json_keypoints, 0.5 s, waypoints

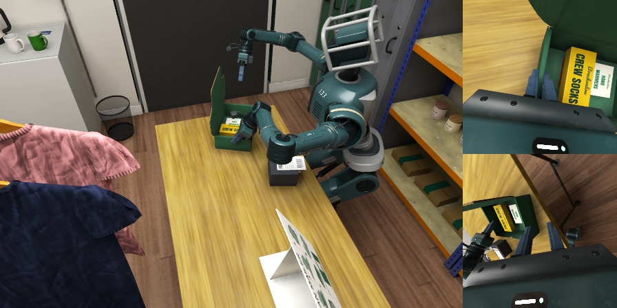R 496 -196 948, 8 50 -86, 1 -87 -50, 30. L 470 161 861, 55 0 -84, 1 -100 0, 9. Base. Camera 270 1274 1884, 14 -70 -70, -98 -17 -2
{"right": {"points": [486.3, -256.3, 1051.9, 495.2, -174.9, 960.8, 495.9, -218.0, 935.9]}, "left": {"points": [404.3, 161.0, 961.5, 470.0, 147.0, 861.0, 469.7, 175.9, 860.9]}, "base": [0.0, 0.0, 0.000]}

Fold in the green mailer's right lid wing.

{"right": {"points": [564.8, -242.3, 1052.1, 573.9, -161.0, 960.8, 574.8, -204.2, 936.0]}, "left": {"points": [404.3, 160.9, 961.5, 470.0, 148.3, 861.0, 469.7, 174.4, 860.9]}, "base": [-0.1, 0.1, 0.000]}
